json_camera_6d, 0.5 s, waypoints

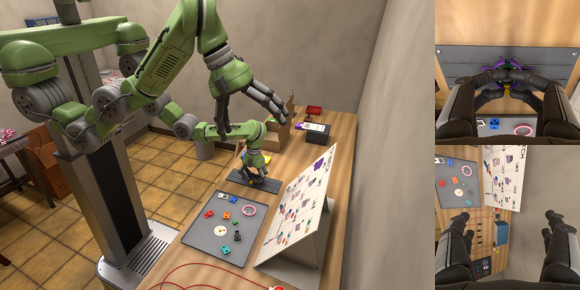R 79 -47 559, 47 79 39, 81 -21 -54, 126, tips 18 -74 147, 18 74 147, -18 74 147, -18 -74 147. L 160 155 1106, 6 84 54, 88 21 -42, 0, tips 18 8 130, 18 -5 130, -18 -13 130, -18 12 131. Base. Camera 748, -5 -85 -53
{"right": {"position": [0.079, -0.047, 0.559], "rotation": [0.349, -0.571, 0.743, 0.813, -0.210, -0.543], "gripper": 0.126, "thumb": [0.018, -0.074, 0.147], "index": [0.018, 0.074, 0.147], "middle": [-0.018, 0.074, 0.147], "ring": [-0.018, -0.074, 0.147]}, "left": {"position": [0.160, 0.155, 1.106], "rotation": [0.467, -0.504, 0.727, 0.882, 0.211, -0.421], "gripper": 0.000, "thumb": [0.018, 0.008, 0.130], "index": [0.018, -0.005, 0.130], "middle": [-0.018, -0.013, 0.130], "ring": [-0.018, 0.012, 0.131]}, "base": [0.000, 0.000, 0.000]}

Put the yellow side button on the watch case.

{"right": {"position": [0.079, -0.046, 0.559], "rotation": [0.349, -0.571, 0.743, 0.813, -0.210, -0.543], "gripper": 0.126, "thumb": [0.018, -0.074, 0.147], "index": [0.018, 0.074, 0.147], "middle": [-0.018, 0.074, 0.147], "ring": [-0.018, -0.074, 0.147]}, "left": {"position": [0.160, 0.153, 1.105], "rotation": [0.467, -0.505, 0.726, 0.882, 0.211, -0.421], "gripper": 0.017, "thumb": [0.018, 0.018, 0.130], "index": [0.018, -0.017, 0.130], "middle": [-0.018, -0.017, 0.130], "ring": [-0.018, 0.017, 0.131]}, "base": [0.000, 0.000, 0.000]}
